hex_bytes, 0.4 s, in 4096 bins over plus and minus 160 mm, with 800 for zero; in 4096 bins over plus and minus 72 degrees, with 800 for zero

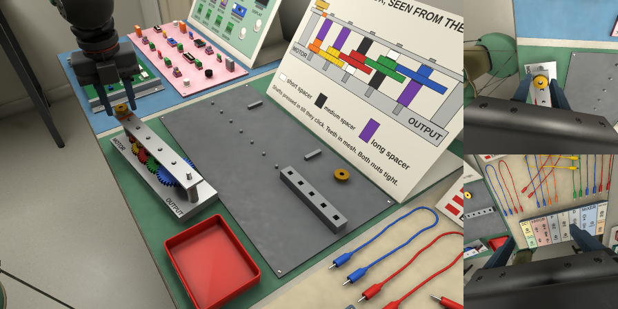R 227 202 85, 0 100 0, 51 0 -86, 110. L -246 391 556, 0 100 0, 94 0 35, 37. Camera 485, -3 70 72, 100 4 0

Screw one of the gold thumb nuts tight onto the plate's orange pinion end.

8008008008008008000008057FD7FA8018018AAFFF
